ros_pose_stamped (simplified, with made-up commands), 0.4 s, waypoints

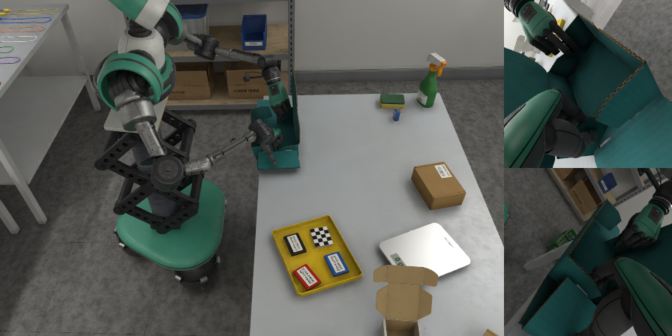R 486 -139 792, 30 1 -95, -8 100 -2, 59, tips 14 -9 123, 24 64 125, 6 65 126, -10 40 66, -21 39 60. L 520 89 788, 34 1 -94, -3 100 0, 0, tips 17 -44 123, 16 -55 126, 6 -45 62, -10 -43 56, -22 -42 51. Base. Camera 534 -1372 1917, -8 71 -70, 100 5 -6
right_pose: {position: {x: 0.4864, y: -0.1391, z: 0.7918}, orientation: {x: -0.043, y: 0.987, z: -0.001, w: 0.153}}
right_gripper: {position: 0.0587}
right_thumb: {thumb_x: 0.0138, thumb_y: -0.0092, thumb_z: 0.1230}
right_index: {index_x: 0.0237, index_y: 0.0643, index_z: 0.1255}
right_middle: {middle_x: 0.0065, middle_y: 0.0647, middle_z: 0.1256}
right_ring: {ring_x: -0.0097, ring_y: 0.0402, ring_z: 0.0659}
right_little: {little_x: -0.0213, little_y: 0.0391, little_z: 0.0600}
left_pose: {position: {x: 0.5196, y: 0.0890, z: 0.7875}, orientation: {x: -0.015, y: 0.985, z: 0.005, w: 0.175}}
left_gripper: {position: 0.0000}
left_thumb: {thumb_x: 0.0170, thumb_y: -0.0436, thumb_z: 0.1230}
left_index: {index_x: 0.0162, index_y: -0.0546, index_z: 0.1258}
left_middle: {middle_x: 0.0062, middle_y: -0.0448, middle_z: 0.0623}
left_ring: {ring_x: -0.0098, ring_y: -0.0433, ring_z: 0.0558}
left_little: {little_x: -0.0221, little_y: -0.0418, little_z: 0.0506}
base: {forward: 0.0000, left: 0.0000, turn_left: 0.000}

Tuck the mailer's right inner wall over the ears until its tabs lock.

right_pose: {position: {x: 0.4864, y: -0.1376, z: 0.7885}, orientation: {x: -0.043, y: 0.987, z: 0.003, w: 0.152}}
right_gripper: {position: 0.0364}
right_thumb: {thumb_x: 0.0149, thumb_y: -0.0044, thumb_z: 0.1240}
right_index: {index_x: 0.0237, index_y: 0.0553, index_z: 0.1255}
right_middle: {middle_x: 0.0064, middle_y: 0.0552, middle_z: 0.1256}
right_ring: {ring_x: -0.0097, ring_y: 0.0397, ring_z: 0.0660}
right_little: {little_x: -0.0211, little_y: 0.0391, little_z: 0.0598}
left_pose: {position: {x: 0.5196, y: 0.0879, z: 0.7873}, orientation: {x: -0.013, y: 0.985, z: 0.005, w: 0.173}}
left_thumb: {thumb_x: 0.0160, thumb_y: -0.0786, thumb_z: 0.1010}
left_index: {index_x: 0.0246, index_y: -0.0163, index_z: 0.1021}
left_middle: {middle_x: 0.0062, middle_y: -0.0447, middle_z: 0.0623}
left_ring: {ring_x: -0.0100, ring_y: -0.0427, ring_z: 0.0556}
left_little: {little_x: -0.0218, little_y: -0.0418, little_z: 0.0506}
